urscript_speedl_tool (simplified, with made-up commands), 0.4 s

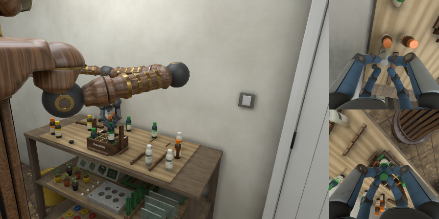R -285 463 1138, 1 100 1, -89 1 46, 19, tips 0 -20 178, 19 0 178, 0 19 178, -20 0 178. L -413 511 1554, 0 100 0, 54 0 -84, 35, tips 0 28 178, 27 0 178, 0 -27 178, -27 0 179. Base. Camera 1497, 1 30 95, 100 -5 0

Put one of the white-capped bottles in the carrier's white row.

right: speedl(in_tool([0.002, 0.001, 0.082, 0.02, -0.01, 0.00]), a=5)
right: rq_move(249)
right: set_thumb([0.000, 0.000, 0.000])
right: set_index([0.003, -0.001, 0.000])
right: set_middle([0.000, 0.003, 0.000])
right: set_ring([0.000, 0.000, 0.000])
left: speedl(in_tool([0.000, 0.000, 0.056, 0.00, 0.00, 0.00]), a=5)
left: rq_move(208)
left: set_thumb([0.000, 0.000, 0.000])
left: set_index([0.000, 0.000, 0.000])
left: set_middle([0.000, 0.000, 0.000])
left: set_ring([0.000, 0.000, 0.000])
set_base([0.000, 0.000, 0.000])
